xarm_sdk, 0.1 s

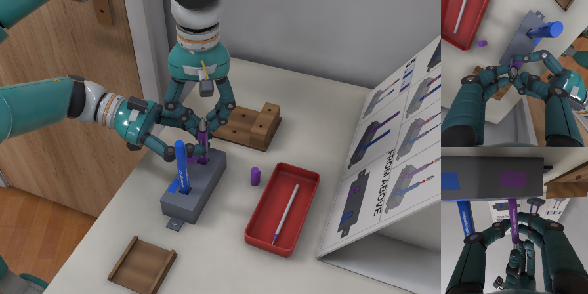R 496 313 81, 96 12 -25, -12 99 0, 8, tips 0 -13 145, 12 12 146, -12 11 146. L 498 320 132, -2 -4 -100, -86 -50 4, 18, tips 0 18 145, 12 -17 147, -12 -16 147. Camera 756 -166 638, -29 63 -72, 92 39 -3
right.set_servo_cartesian([496.0, 313.3, 81.1, 180.0, 75.8, -173.0])
right.set_gripper_position(51)
right.move_thumb(0.0, -13.2, 144.7)
right.move_index(11.5, 11.5, 146.1)
right.move_middle(-11.5, 11.4, 145.9)
left.set_servo_cartesian([498.2, 320.1, 132.2, 177.9, -1.2, -59.7])
left.set_gripper_position(121)
left.move_thumb(0.0, 18.1, 145.4)
left.move_index(11.5, -17.4, 146.9)
left.move_middle(-11.5, -16.5, 146.6)

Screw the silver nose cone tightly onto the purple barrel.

right.set_servo_cartesian([499.7, 314.9, 81.2, 179.5, 75.9, -173.3])
right.set_gripper_position(0)
right.move_thumb(0.0, 2.2, 137.8)
right.move_index(11.5, 1.9, 142.4)
right.move_middle(-11.5, -1.4, 140.3)
left.set_servo_cartesian([497.6, 318.0, 132.2, 177.8, -0.2, -31.7])
left.set_gripper_position(122)
left.move_thumb(0.0, 18.2, 145.4)
left.move_index(11.5, -17.7, 146.5)
left.move_middle(-11.5, -17.0, 146.9)
